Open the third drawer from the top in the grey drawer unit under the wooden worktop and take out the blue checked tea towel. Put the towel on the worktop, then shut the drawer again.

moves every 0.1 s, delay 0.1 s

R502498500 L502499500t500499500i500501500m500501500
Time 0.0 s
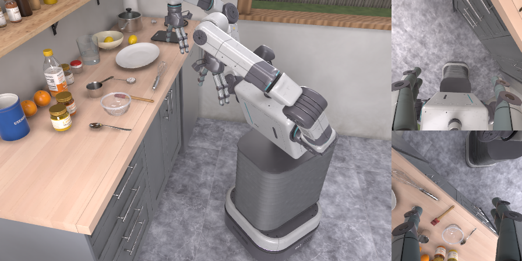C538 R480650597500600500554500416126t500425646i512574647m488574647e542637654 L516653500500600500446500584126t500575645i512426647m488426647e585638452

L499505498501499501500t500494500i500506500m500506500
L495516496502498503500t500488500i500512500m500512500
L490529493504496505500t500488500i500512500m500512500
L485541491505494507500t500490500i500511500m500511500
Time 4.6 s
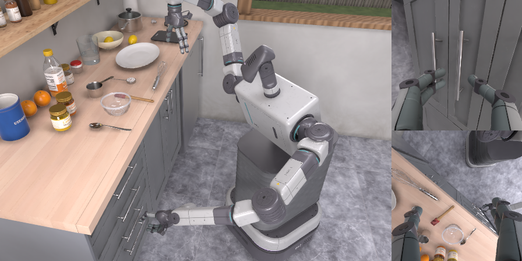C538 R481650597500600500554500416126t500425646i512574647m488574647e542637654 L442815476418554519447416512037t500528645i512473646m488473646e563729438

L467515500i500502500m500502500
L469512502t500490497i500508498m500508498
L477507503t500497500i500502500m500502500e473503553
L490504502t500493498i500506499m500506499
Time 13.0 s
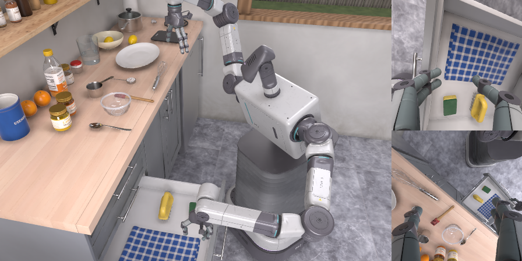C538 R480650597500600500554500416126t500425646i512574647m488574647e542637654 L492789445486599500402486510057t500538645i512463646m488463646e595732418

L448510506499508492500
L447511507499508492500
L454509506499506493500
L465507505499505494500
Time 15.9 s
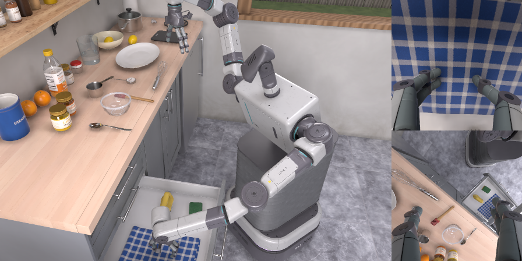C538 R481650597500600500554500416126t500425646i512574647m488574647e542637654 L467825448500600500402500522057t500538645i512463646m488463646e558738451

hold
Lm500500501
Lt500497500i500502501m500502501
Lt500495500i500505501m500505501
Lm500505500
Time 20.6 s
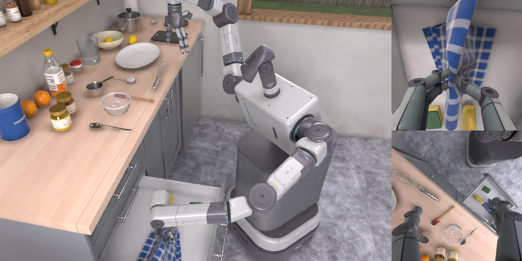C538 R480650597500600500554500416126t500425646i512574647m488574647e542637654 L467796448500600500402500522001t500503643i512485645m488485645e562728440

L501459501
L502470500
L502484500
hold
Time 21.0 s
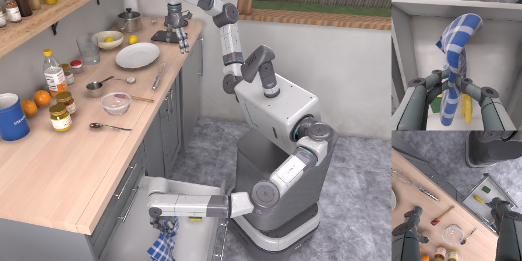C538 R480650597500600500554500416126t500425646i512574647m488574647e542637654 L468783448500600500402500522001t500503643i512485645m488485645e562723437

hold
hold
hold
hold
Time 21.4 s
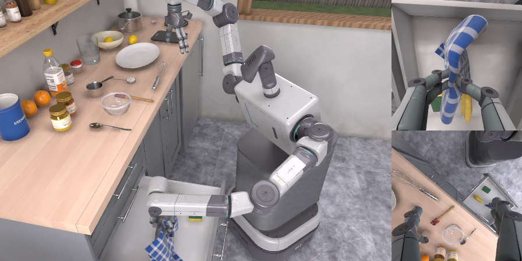C538 R480650597500600500554500416126t500425646i512574647m488574647e542637654 L468783448500600500402500522001t500503643i512485645m488485645e562723437

hold
L501497500
L501486500499500503500
L500473501498500507500
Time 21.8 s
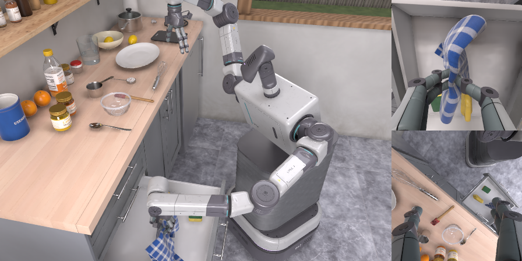C538 R480650597500600500554500416126t500425646i512574647m488574647e542637654 L467780449497600499402497522001t500503643i512485645m488485645e562723437

L499458501497500512500
L498448501496500515500
L497442501496500516500
L497443502496500516500e513489487
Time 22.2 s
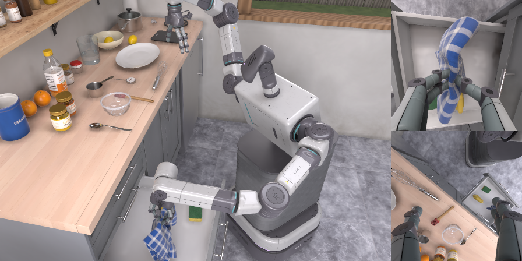C538 R481650597500600500554500416126t500425646i512574647m488574647e542637654 L465759449476597494405478523001t500503643i512485645m488485645e569717429

L497441502496500517500m500521491
L498443502496500516500
L497442502496500517500
L497443502496500517500
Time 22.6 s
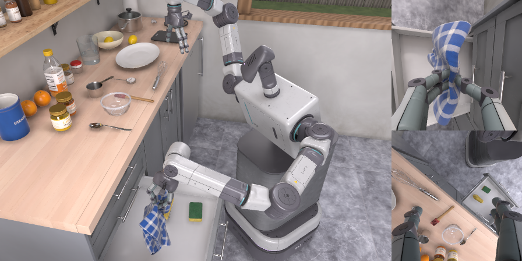C538 R480650597500600500554500416126t500425646i512574647m488574647e542637654 L463738450456589489412459524001t500503643i512485645m488486645e574711424

L497443501496500516500
L497442502496500516500
L497444502496500516500
L497444502496500517500
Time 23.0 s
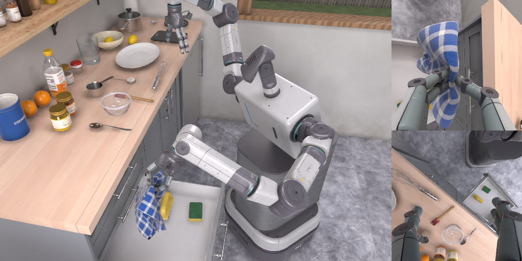C538 R480650597500600500554500416126t500425646i512574647m488574647e542637654 L461711450434573483425439527001t500503643i512485645m488486645e577705421

L497442502496500517500
L497443502496501517500
L494444502496501517500
L489446503496500517500
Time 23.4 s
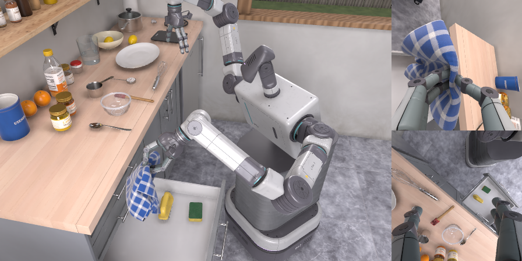C538 R481650597500600500554500416126t500425646i512574647m488574647e542637654 L458690451420557481440426531001t500503643i512485645m488486645e578699421

L481450505497500517500
L472455507497501518500
L461465509498502517500
L455476511499502514500
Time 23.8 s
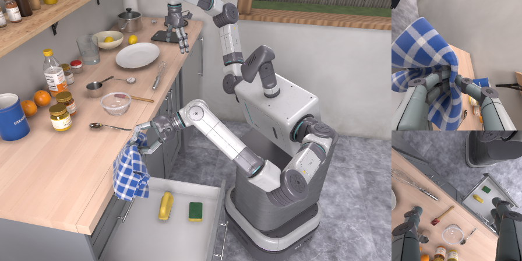C538 R481650597500600500554500416126t500425646i512574647m488574647e542637654 L446671454408535480460415535001t500503643i512485645m488486645e572695425

L450488512501502512500
L447496513501502510500
L447503512502502508500
L447506513502502507500
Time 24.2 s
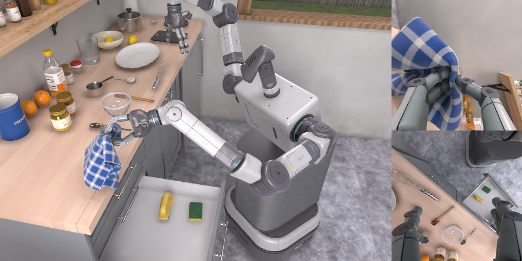C538 R480650597500600500554500416126t500425646i512574647m488574647e542637654 L420668460404521484474409534001t500503643i512485645m488486645e559695437

L450510514502503506500
L453514517502503506500
L461519521503503504500
L471524526504503502500
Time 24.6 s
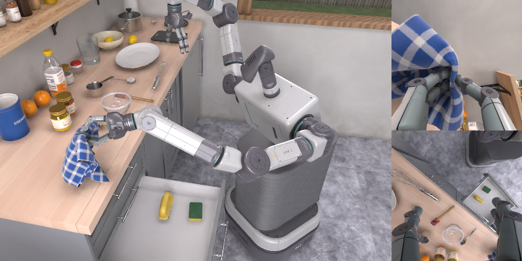C538 R480650597500600500554500416126t500425646i512574647m488574647e542637654 L403674467402516488481407532001t500503643i512485645m488486645e548695454

L482527528504503500500
L491529528504503499500
L497527526504503499500
L499527527504503498500
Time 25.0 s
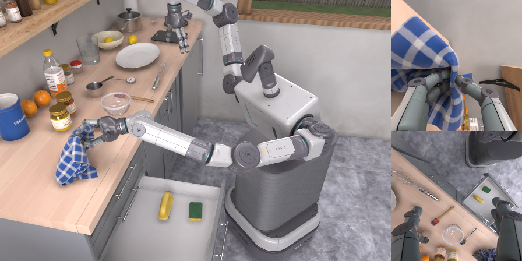C538 R480650597500600500554500416126t500425646i512574647m488574647e542637654 L397686479402518493481406527001t500503643i512485645m488486645e544699461

L500526527504503497500
L501527527503503497500
L502524524503503498500
L502519519503502498500
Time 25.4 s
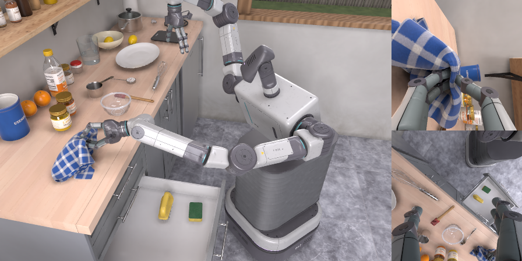C538 R480650597500600500554500416126t500425646i512574647m488574647e542637654 L396698490402522498479405523001t500503643i512485645m488486645e543704464

L502509511
L502502504
hold
hold
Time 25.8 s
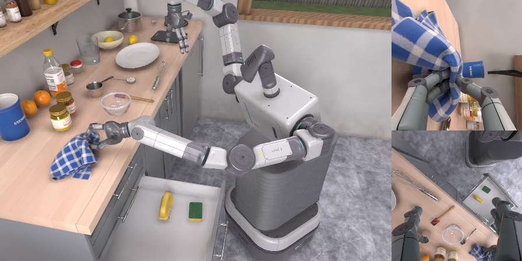C538 R480650597500600500554500416126t500425646i512574647m488574647e542637654 L396701493403523499478405522001t500503643i512485645m488486645e542705466

hold
hold
L503498500
hold
L503498500
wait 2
L503497500t500480487i500517493m500518493
L503495500t500497496i500505498m500505498
L502494500t500519502i500491501m500490501
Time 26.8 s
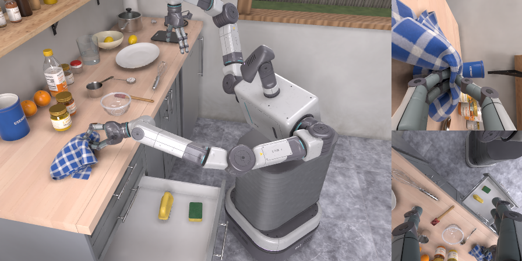C538 R480650597500600500554500416126t500425646i512574647m488574647e542637654 L396700493403523499478405522001t500504643i512485645m488486645e542705465

L503493500t500526502i500486501m500485501
L507490500t500528503i500483502m500482502
L513485499t500515501i500490501m500490501
L524476498500501500500t500505500
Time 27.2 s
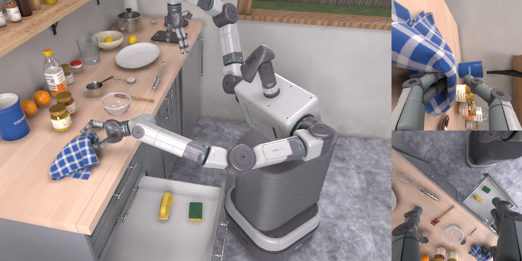C538 R480650597500600500554500416126t500425646i512574647m488574647e542637654 L398696493403523500478405522042t500531646i512471646m488471647e543704463

L536470496501502500500
L546480489502504499500t500499500
L551497483502505498500
L551511478503507498500
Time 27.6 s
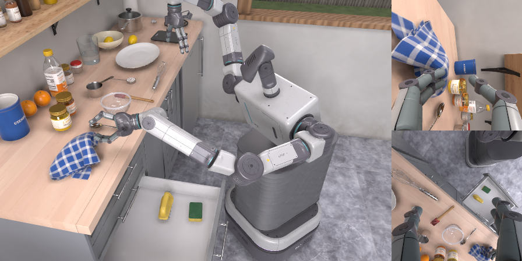C538 R481650597500600500554500416126t500425646i512574647m488574647e542637654 L413689490403524503478405521043t500531645i512471647m488471647e552708446

L551517476503508498500
L550520476503508497500
L550521477504509497500
L547523478504509498500
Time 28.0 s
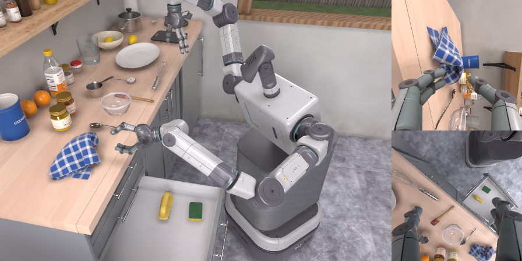C538 R480650597500600500554500416126t500425646i512574647m488574647e542637654 L434697480405527515477405520043t500530645i512471647m488471647e569719429

L546528479503508498500e546522473
L543533480503507498500
L540537482503507498500
L537542485503507498500
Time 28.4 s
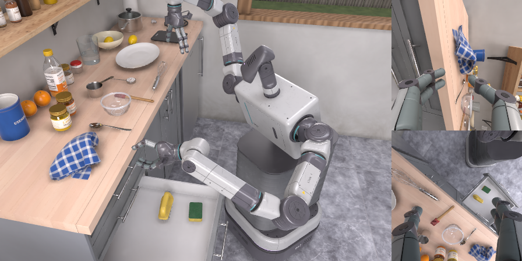C538 R480650597500600500554500416126t500425646i512574647m488574647e542637654 L453710472408528526476405518043t500530645i512471647m488471647e589728419

L533545487503506498500
L529549489502505499500
L525549492502505499500
L524552493502505499500
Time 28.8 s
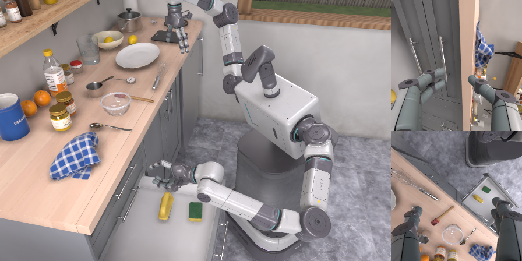C538 R481650597500600500554500416126t500425646i512574647m488574647e542637654 L467732466411530535475405517043t500530645i512471647m488471647e605738417

L523552494502504499500
L523552494502504499500
L524549493502504499500
L529548492501503499500
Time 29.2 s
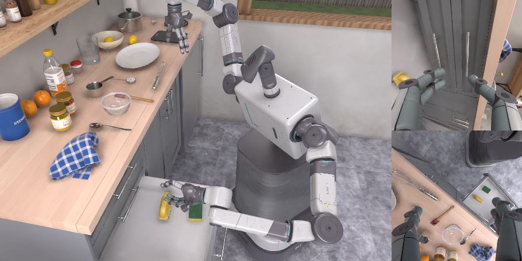C538 R481650597500600500554500416126t500425646i512574647m488574647e542637654 L477755463414530542474405515043t500530645i512471647m488471647e619748420

L534544492501502500500
L539540491501502501500
L543534489501501501500
L548528488501500501500
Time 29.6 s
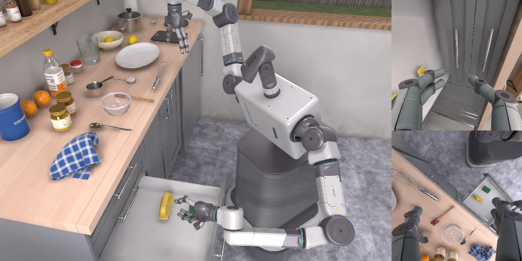C538 R481650597500600500554500416126t500425646i512574647m488574647e542637654 L490770460415530544474404515043t500530645i512471647m488471647e636755426

L552523487502499502500
L554517487502498502500
L555512487501498502500
L555507488501498502500
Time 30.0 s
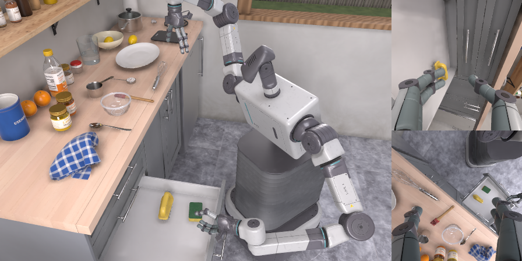C538 R481650596500600500554500416126t500425646i512574647m488574647e541637654 L512779454414527543476404512043t500530645i512471647m488471647e659754435

L556507488501497502500
L556511489500496501500
L553518491500495499500
L545529495499494496500
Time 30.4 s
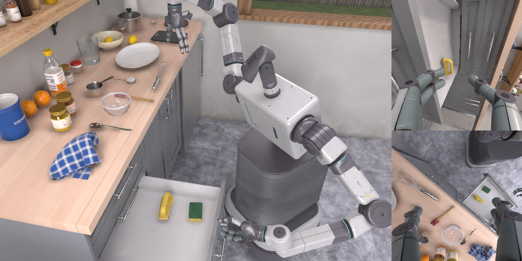C538 R481650596500600500554500416126t500425646i512574647m488574647e541637654 L538785448411526538476403510043t500530645i512471647m488471647e679749448

L535540500498493493500
L525548505497492491500
L516552508497492489500
L507551510497492489500
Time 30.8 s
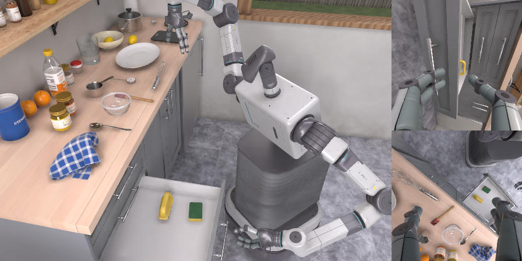C538 R481650596500600500554500416126t500425646i512574647m488574647e541637654 L548802448411536528466407510043t500530645i512471647m488471647e686749457

L497545510497493490500
L483530510498496493500
L471516509498498496500m500501500
L461506509
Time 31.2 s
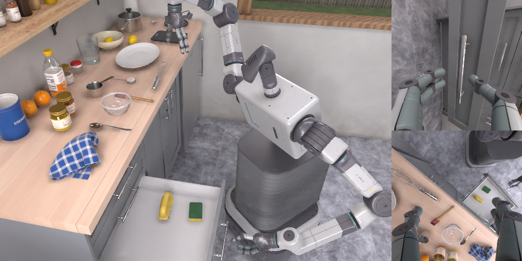C538 R481650596500600500554500416126t500425646i512574647m488574647e541637653 L544819452414547520454412510043t500530645i512471647m488471647e678754452

L455501511
L451499512
L450499511e448507467
L447498512e443506469
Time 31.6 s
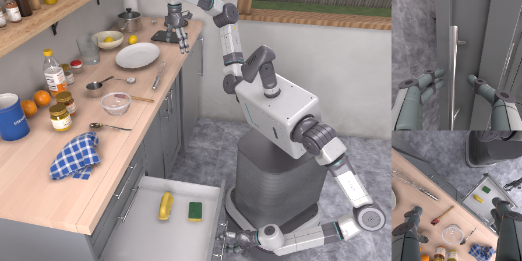C538 R481650596500600500554500416126t500425646i512574647m488574647e541637654 L525820457414548519454412511037t500526644i512471647m488471647e660758439

L446498512t500506502e441506474
L446498512t500507502e444512488
L444498512t500507502e449523506
L444497513t500507502
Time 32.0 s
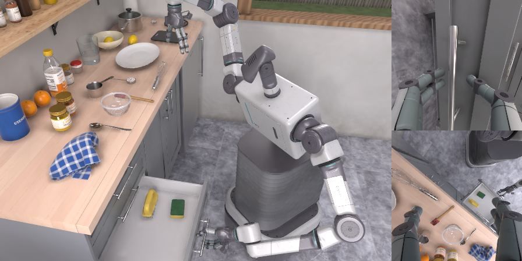C538 R480650596500600500554500416126t500425646i512574647m488574647e541637654 L503820462414548519454412511039t500527645i512471647m488471647e638763434

L443497513t500507502
L442497513t500507502
L443497513t500508502
L444497513
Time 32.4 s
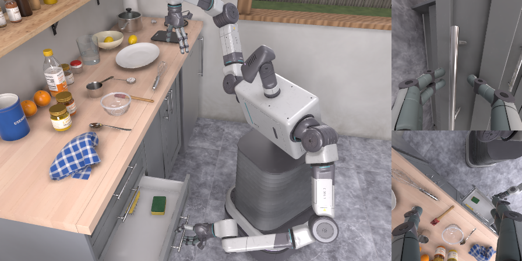C538 R481650596500600500554500416126t500425646i512574647m488574647e541637654 L479820467414548519453412511041t500529646i512471647m488471647e617772442

L445497513t500507501
L444497514
L445497514
L446497513t500505500
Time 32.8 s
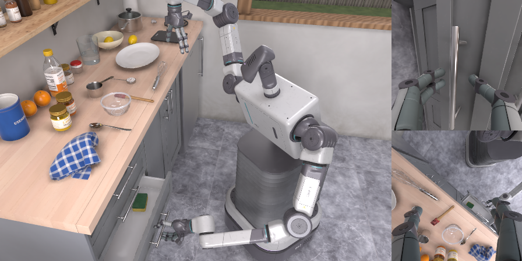C538 R481650597500600500554500416126t500425646i512574647m488574647e542637654 L456820472414548519453412511043t500531646i512471647m488471647e595772451

L449498512
L459498510
L471498507
L480498504t500499500
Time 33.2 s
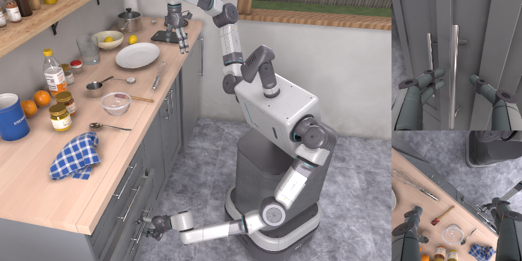C538 R480650597500600500554500416126t500425646i512574647m488574647e542637654 L436820477414548519453412511046t500534646i512471647m488471647e576767462

L483498504t500498500
L484498504t500497500
L486499504t500497500
L492498502
